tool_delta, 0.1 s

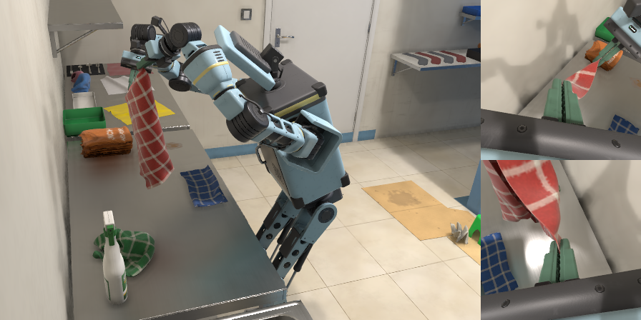R -369 576 1643, -14 79 -60, -96 -26 -11, 2. L -297 445 1481, -72 57 39, 61 25 75, 2. Base. Camera 1887, 2 46 89, 100 -3 0

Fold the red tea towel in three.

R504513494494491494498 L494490509497503512502 B500500500
